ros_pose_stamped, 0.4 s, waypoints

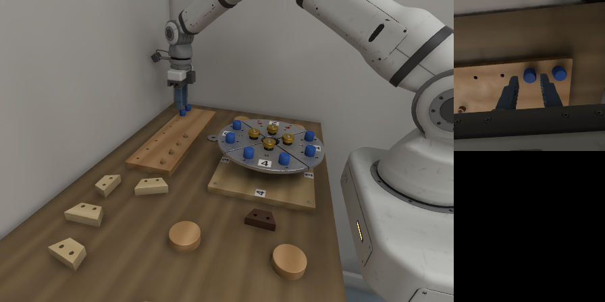R 665 -330 60, 0 0 -100, -1 -100 0, 32. Base. Camera 334 476 388, 17 -84 -51, -97 -23 6
pose: {position: {x: 0.6655, y: -0.3299, z: 0.0596}, orientation: {x: -1.000, y: 0.005, z: 0.001, w: 0.001}}
gripper: {position: 0.0323}
base: {forward: 0.0000, left: 0.0000, turn_left: 0.000}

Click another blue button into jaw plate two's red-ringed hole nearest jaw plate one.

pose: {position: {x: 0.6643, y: -0.3302, z: 0.0352}, orientation: {x: -1.000, y: 0.005, z: 0.001, w: 0.001}}
base: {forward: 0.0001, left: 0.0000, turn_left: 0.000}
